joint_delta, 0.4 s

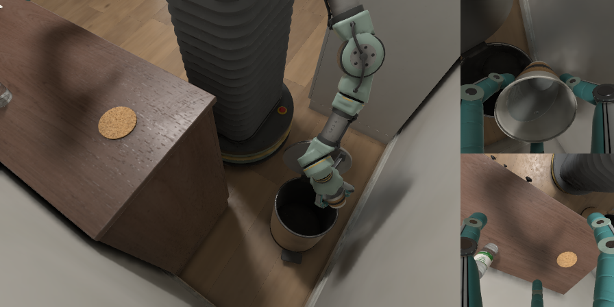R joints 115 45 -96 108 -109 118 114, 448 -216 1108, 0 0 -100, 0 100 0, 142, tips 0 -82 147, 71 41 147, -71 41 147. L joints 27 49 -68 51 68 -68 -33, 316 586 540, -18 37 -91, -32 86 41, 68, tips 0 42 147, 37 -22 146, -35 -21 147. Torso joints 368. Camera 750 545 1480, -35 -31 -88, -56 82 -6

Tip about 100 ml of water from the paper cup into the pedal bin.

R492502502505496495505500 L501490498481497511490485t500493499i492505498m509506498 T458
